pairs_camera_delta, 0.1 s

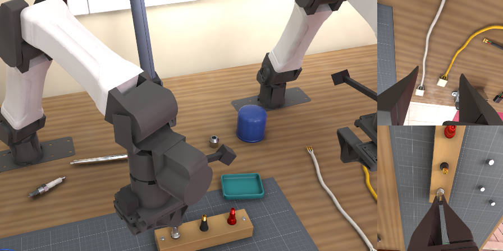R -20 158 729, 0 78 62, 58 50 -64, 9. L 318 49 794, 2 78 63, 96 -20 21, 75. Camera 647, -1 -78 -62

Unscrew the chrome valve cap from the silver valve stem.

R: position x=-1 y=-1 z=+1 rotation rx=+0.2 ry=-19.5 rz=-15.2 grip=-9 | L: position x=+0 y=+0 z=+0
